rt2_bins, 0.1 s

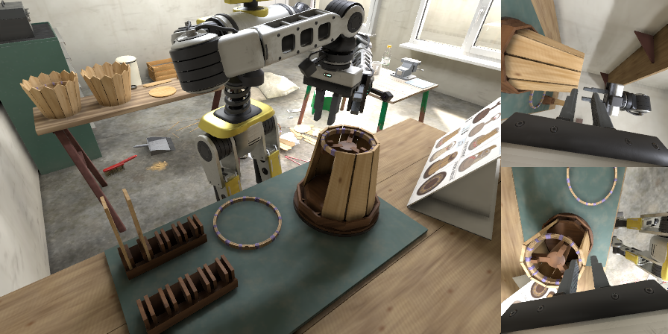R 391 -118 254, -3 0 -100, -99 -10 3, 24. L 393 37 233, 40 -92 0, 0 0 100, 26. Base. Camera 702 -682 568, -57 57 -59, 72 70 -1

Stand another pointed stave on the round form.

0 125 121 128 128 128 133 199 128 128 128 128 128 128 195 128 128 128
